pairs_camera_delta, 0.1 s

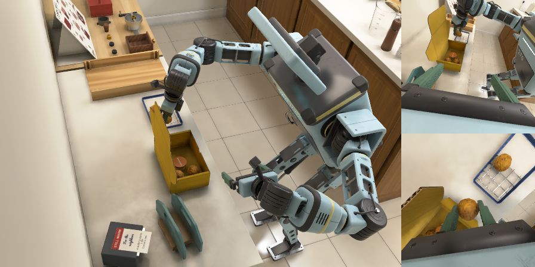R -137 -61 1657, -26 63 73, 27 -68 68, 43. L 129 118 1282, -33 -26 91, 94 -20 29, 110. Base. Camera 1283, 6 -69 -72

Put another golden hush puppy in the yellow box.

R: position x=+11 y=+36 z=-31 rotation rx=+0.7 ry=-4.2 rz=-2.5 grip=-2 | L: position x=+0 y=+0 z=+0 | base forward=+0 left=+0 turn_left=+0.0
